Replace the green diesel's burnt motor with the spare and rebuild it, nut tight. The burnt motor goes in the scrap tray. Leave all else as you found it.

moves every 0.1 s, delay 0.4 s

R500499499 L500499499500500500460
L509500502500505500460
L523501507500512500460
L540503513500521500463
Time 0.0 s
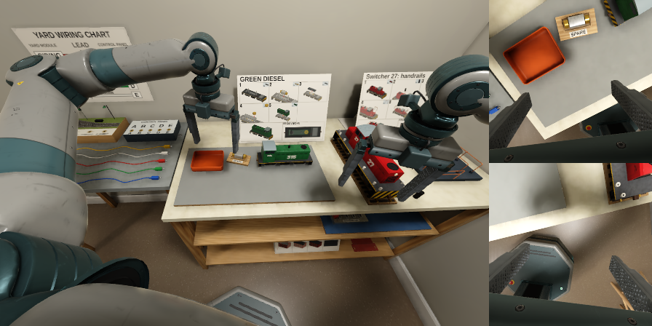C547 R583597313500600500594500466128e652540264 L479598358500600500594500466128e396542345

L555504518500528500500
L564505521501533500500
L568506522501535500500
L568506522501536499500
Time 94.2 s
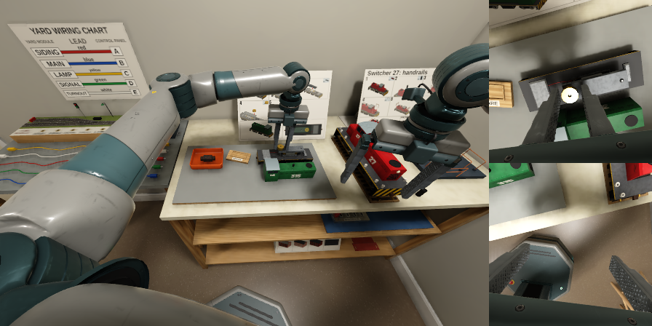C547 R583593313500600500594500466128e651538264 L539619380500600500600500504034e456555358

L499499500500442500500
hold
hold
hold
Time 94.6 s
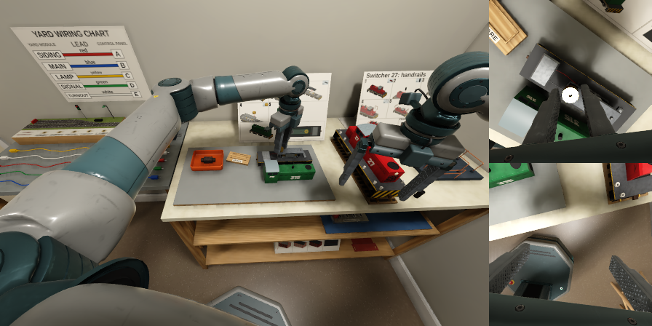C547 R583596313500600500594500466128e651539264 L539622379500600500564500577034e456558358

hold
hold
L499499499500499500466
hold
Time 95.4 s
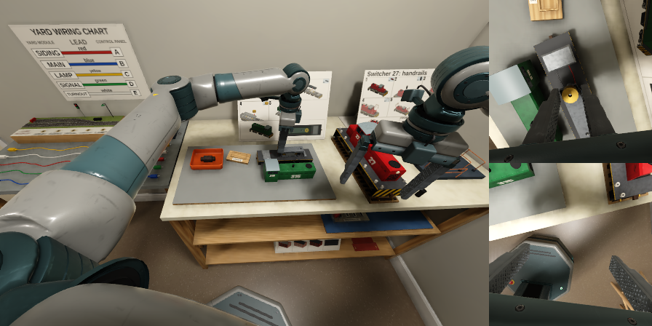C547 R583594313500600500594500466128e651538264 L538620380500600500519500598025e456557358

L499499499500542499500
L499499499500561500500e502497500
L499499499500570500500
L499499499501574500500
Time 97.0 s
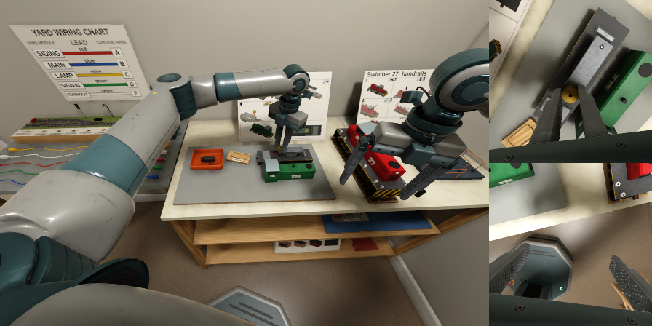C547 R583594313500600500594500466128e651538264 L539620380500600500560500420024e456555359

L500499499500577500500e503498500
L500499499500577500500
L500499499500576500500
L500499499500576500500
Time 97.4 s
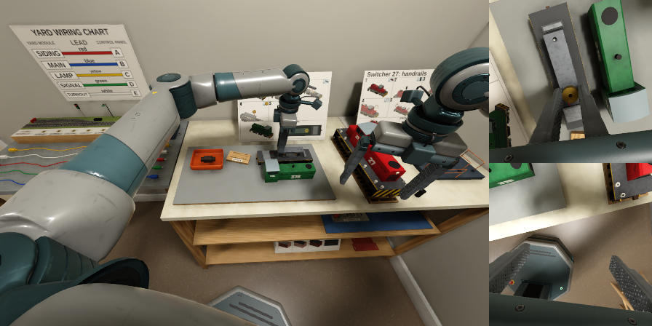C547 R583595313500600500594500466128e651538264 L538621380500600500481500402024e456555358

L500499499500576500500e503498500
L500499499500576500500
L500499499500575500500
L500499499500558500500
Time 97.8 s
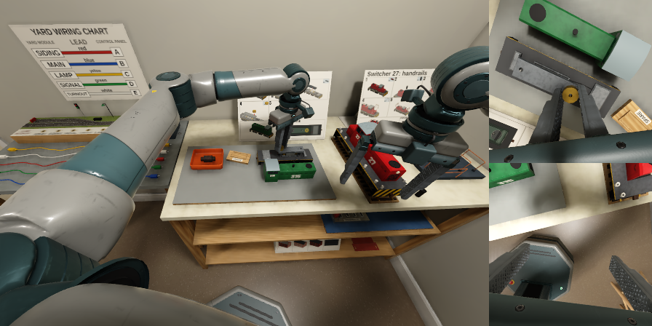C547 R583594313500600500594500466128e651538264 L538620380500600500414500449024e456554358

L499499499500535500500
hold
hold
hold
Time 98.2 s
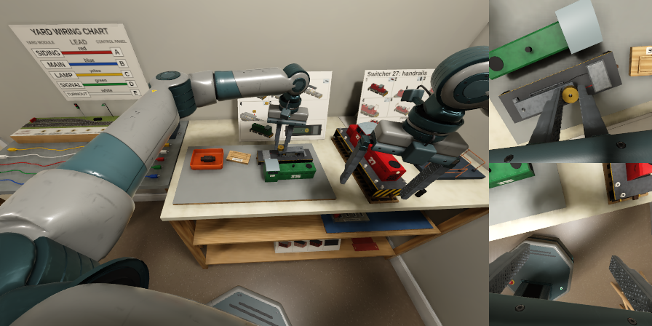C547 R583594313500600500594500466128e651538264 L539620380500600500404500528024e456554358

hold
L500499499500500500510
hold
hold
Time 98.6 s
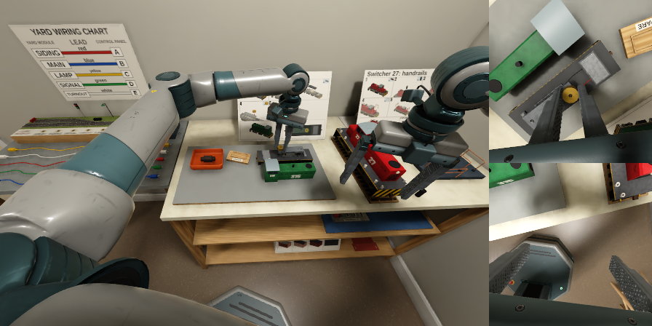C547 R583594313500600500594500466128e651538264 L538620380500600500412500547024e456554358

hold
L498499499500499500500
L498499499500481500500
L499499499500459500500e503498500
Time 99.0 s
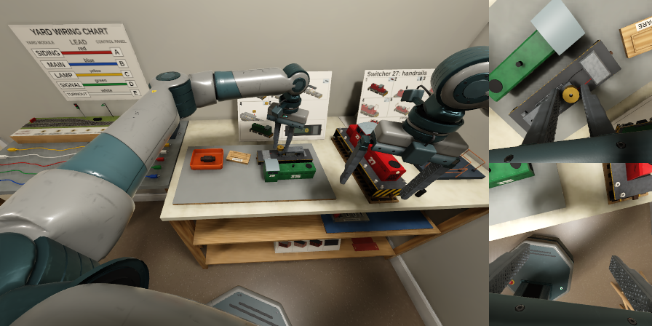C547 R583594313500600500594500466128e651538264 L539620380500600500412500548034e456554358

L499499500500440500500
L499499500500430500500
L499499499500426500500
L499499499500424500500
L499499499500424500500e503500500
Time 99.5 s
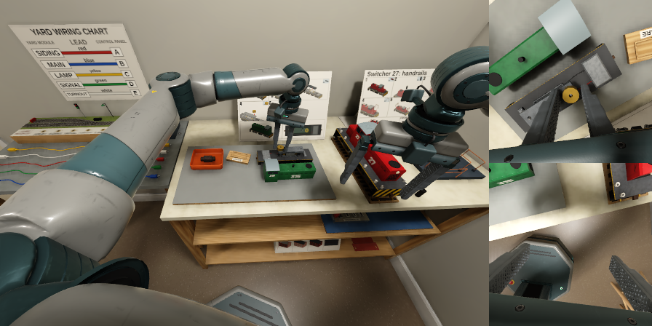C547 R583594313500600500594500466128e651538264 L538620379500600500405500532034e456554358

L499499499500424500500
L499499499500424500500
L499499499500424500500
L499499499500424500500e503501500
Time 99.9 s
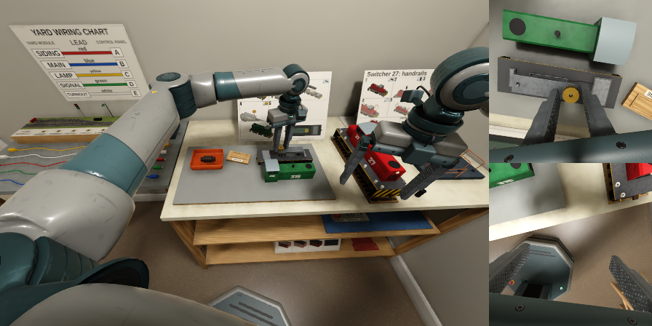C547 R583594313500600500594500466128e651538264 L539621380500600500410500456034e456555358

L499499499500424500500
L499499499500424500500
L499499499500424500500
L499499499500424500500e503501500
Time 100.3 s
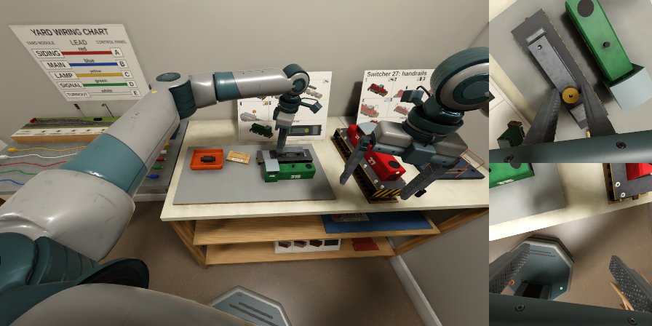C547 R583594313500600500594500466128e651538264 L539621380500600500473500404034e456555358

L499499499500423500500
L499499499500423500500
L499498499500424499500
L499499499500424499500
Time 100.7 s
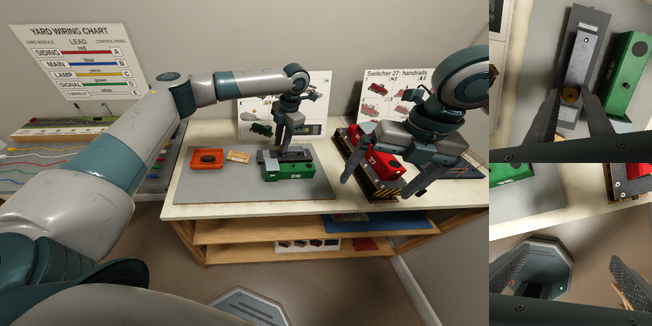C547 R583594313500600500594500466128e651538264 L538620380500600500553500415034e456555358

L499499500500424500500e502502499
L499500499500424500500
L499499499500424500500
L499500499500424500500e503502500
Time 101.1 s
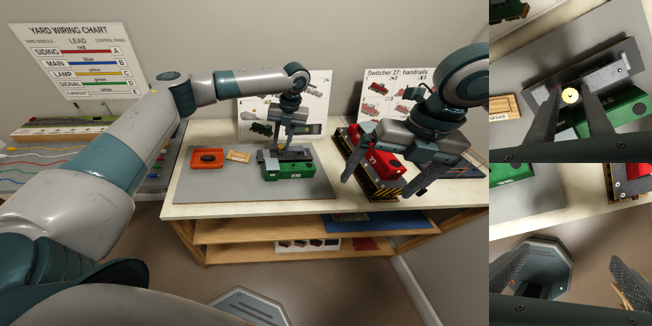C547 R583593313500600500594500466128e651537264 L539619379500600500599500483034e456554358

L499499499500425499500
L499499500500443500500
L499498500500465500500
hold
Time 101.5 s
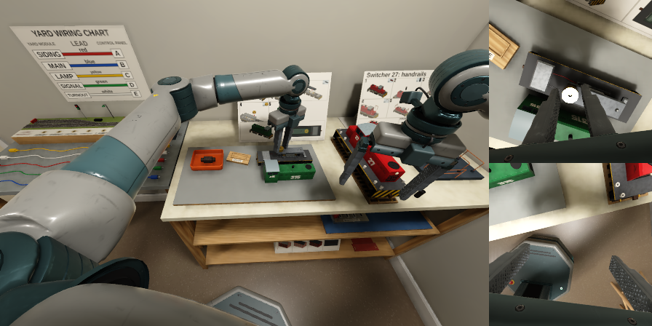C547 R583595313500600500594500466128e651539264 L538622380500600500579500562034e456558358

hold
hold
hold
L499499499500500500466
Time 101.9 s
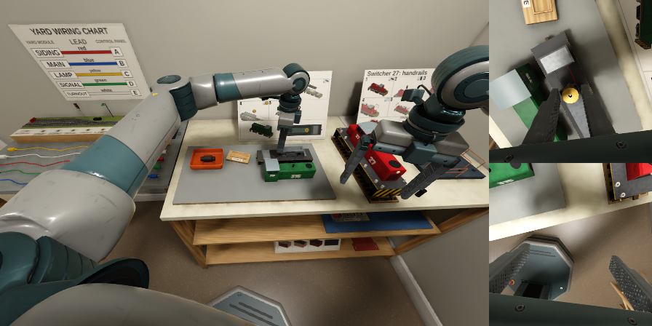C547 R583594313500600500594500466128e651538264 L538620380500600500523500597034e456556358

hold
hold
hold
L499499499500502499500
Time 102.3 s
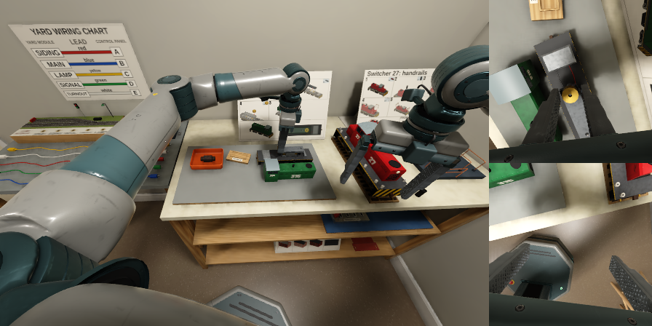C547 R583594313500600500594500466128e651538264 L538620380500600500518500598034e456556358

L499499499500519499500
L499499499500542500500
L499499499501560500500e502497500
L499499499501570500500
L499499499500574500500
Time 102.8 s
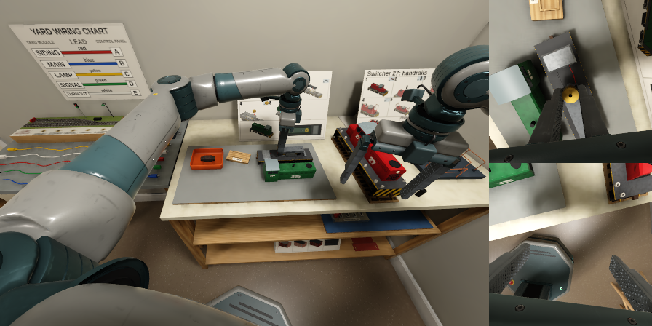C547 R583594313500600500594500466128e651538264 L538620380500600500518500598025e456556358

L499499500500576500500
L499499500500576500500e503498500
L499499500500576500500
L499499500500576500500
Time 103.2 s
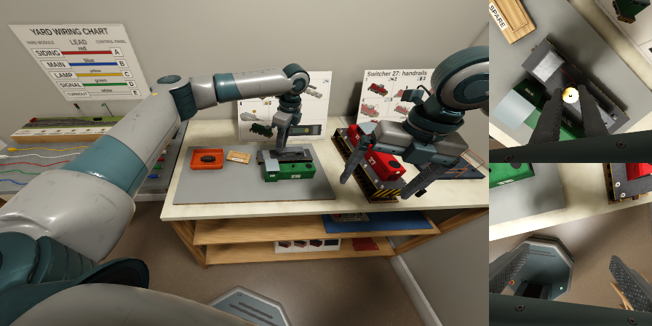C547 R583594313500600500594500466128e651538264 L538620379500600500566500575025e456556358

L499499500500576500500
L500499499500576500500e503498500
L500499499500576500500
L500499499500576500500
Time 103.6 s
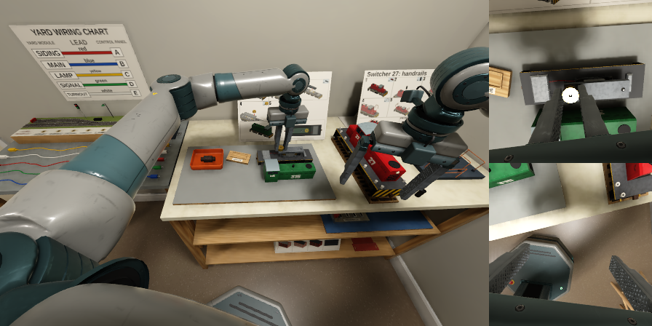C547 R583594313500600500594500466128e651538264 L538620380500600500600500501025e456556359

L500499499500576500500e502499499
L500499499500577500500
L500499499500577499500
L500499499500576500500
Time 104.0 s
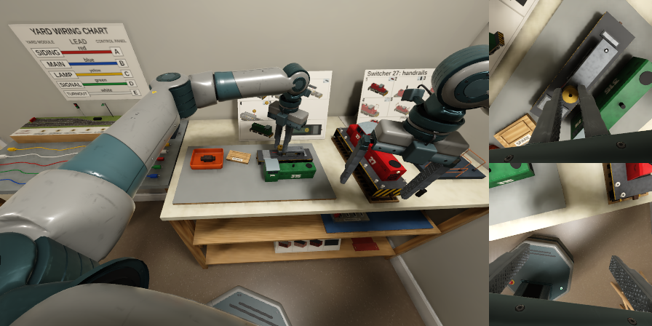C547 R583593313500600500594500466128e651538264 L538620380500600500568500427025e456555359

L500499499500576500500e502499500
L500499499500576500500
L500499499500576500500
L500499499500576500500e503498500
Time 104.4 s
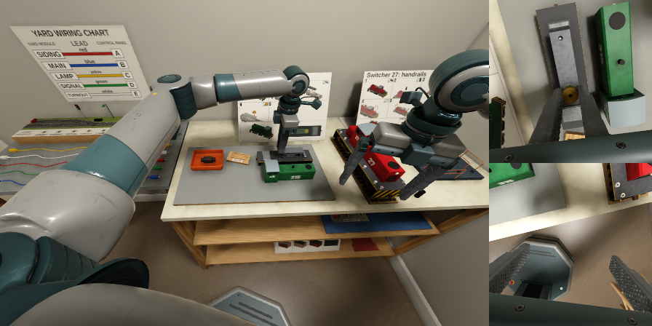C547 R583595313500600500594500466128e652539264 L539622380500600500491500400025e456556358

L500499499500576500500
L500499499500577500500
L499499499500575500500
L499499499500558500500
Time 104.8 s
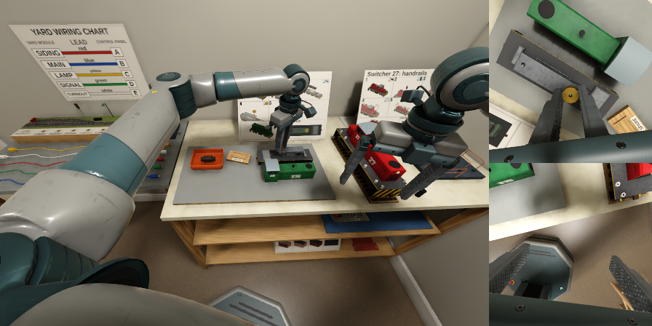C547 R583594313500600500594500466128e651538264 L539620380500600500420500440025e456555358

L499499499500535500500
hold
hold
hold
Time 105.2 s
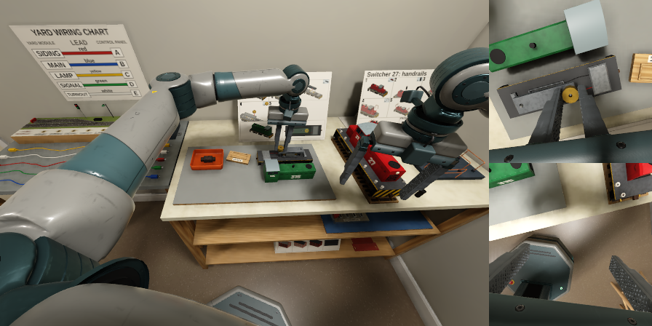C547 R583595313500600500594500466128e651538264 L539621380500600500402500519025e456555358

hold
L500499499500500500510
hold
hold
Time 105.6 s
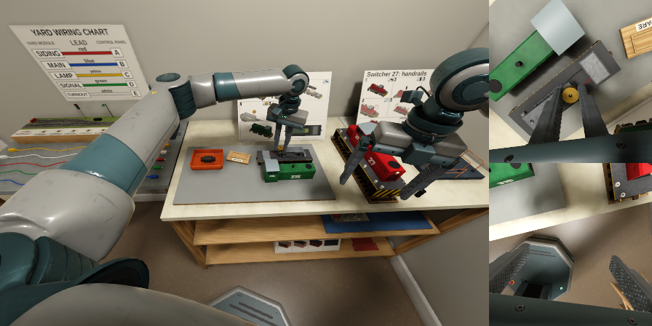C547 R583595313500600500594500466128e651538264 L538621380500600500412500548025e456555358

hold
L499499499500498500500
L498499499500481500500e502499500
L499499499500459500500
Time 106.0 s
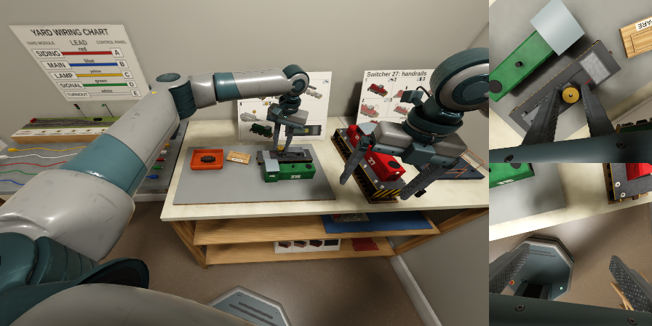C547 R583595313500600500594500466128e651538264 L539621379500600500412500548035e456555358

L499499500500440500500
L499499500500430500500e503499500
L499499499500426500500
L499499499500424500500
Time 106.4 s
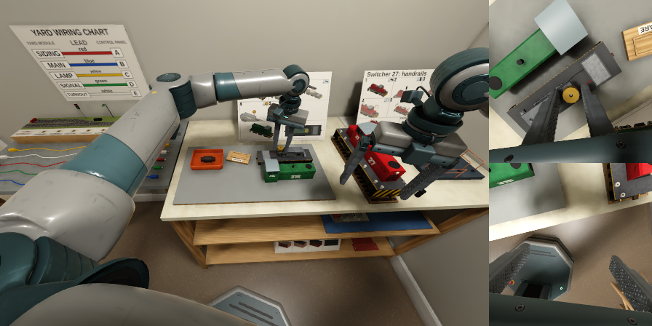C547 R583595313500600500594500466128e651538264 L539621379500600500408500539035e456555358

L499499499500424500500
L499499499500424500500e503501500
L499499499500424500500
L499499499500424500500
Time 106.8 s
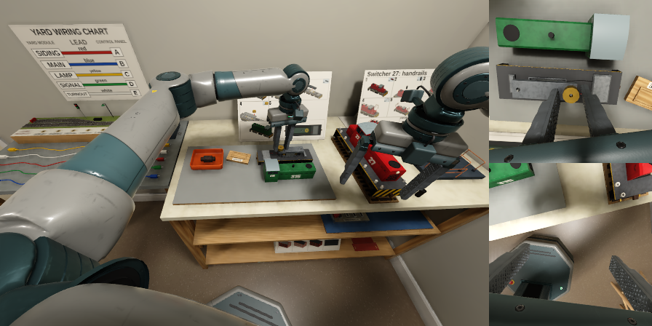C547 R583594313500600500594500466128e651538264 L539620379500600500406500466035e456554358

L499499499500424500500
L499499499500424500500e503501500
L499499499500424500500
L499499499500424500500
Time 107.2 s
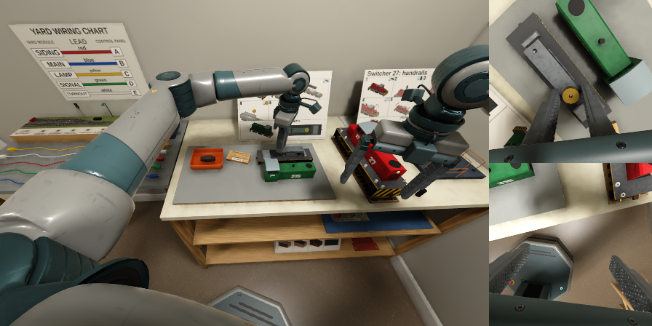C547 R583594313500600500594500466128e651538264 L539620379500600500463500407035e456554358

L499499500500424500500
L499499500500423500500e502502499
L499499499500423500500
L499499499500424500500
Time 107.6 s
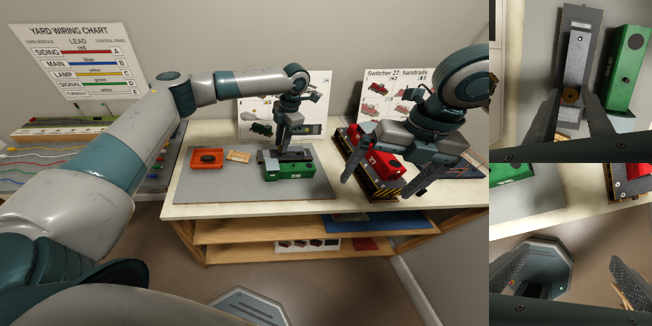C547 R583593313500600500594500466128e651538264 L539620379500600500544500410035e456554358

L499500499500424500500e501503500
L499499499500424499500
L499499499500424499500
L499498499500424500500
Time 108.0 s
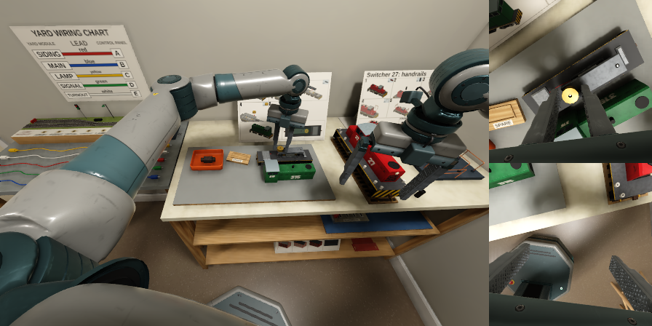C547 R583595313500600500594500466128e651539264 L539622380500600500596500473035e456557358

L498499499500424500500e503500500
L499499499500425500500
L499499500500442500500
L499499499500465500500
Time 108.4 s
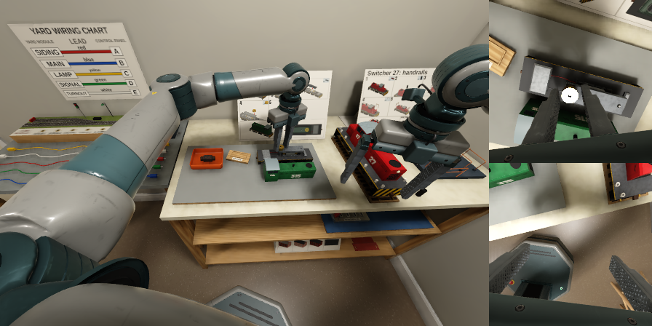C547 R583593313500600500594500466128e651538264 L539620379500600500585500553035e456555358

hold
hold
hold
hold
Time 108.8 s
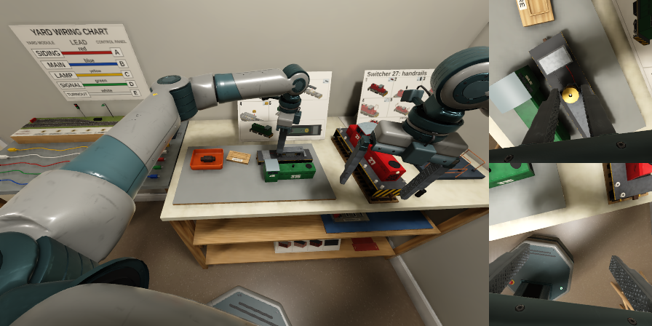C547 R583594313500600500594500466128e651538264 L538621380500600500526500597035e456557358

L499499500500500500465
hold
hold
hold
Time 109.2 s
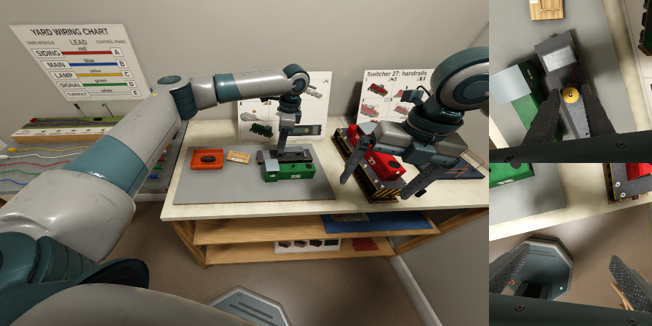C547 R583594313500600500594500466128e651538264 L538621379500600500518500598035e456557358

L499499499500502500500
L499499499500518500500
L499499499500540500500
L499499499500558500500
L499499499500567500500e502497500
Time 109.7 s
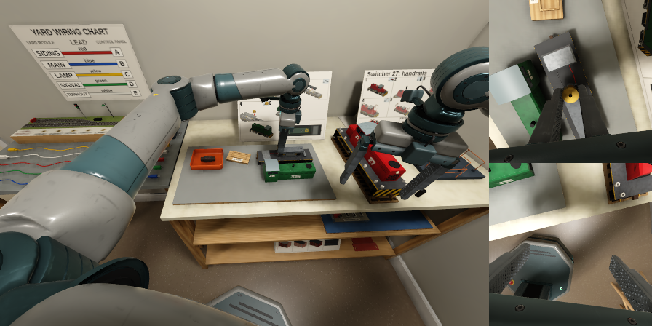C547 R583594313500600500594500466128e651538264 L538621380500600500518500598025e456557358

L499499499500571500500
L499499499500572500500
L499499499500573500500
L499499499500573500500e501499499
